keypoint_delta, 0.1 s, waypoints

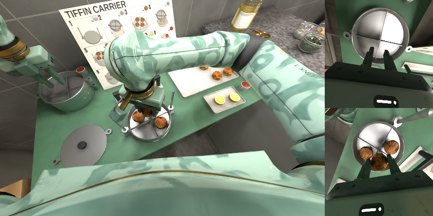R -51 340 165, 1 100 0, -96 1 29, 44. L -406 320 275, 0 100 0, 90 0 44, 29. Base. Camera 435, 0 89 46, 100 0 0

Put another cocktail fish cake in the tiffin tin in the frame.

R486517451494499500503499498 L500500500499501499499500498 B500500500
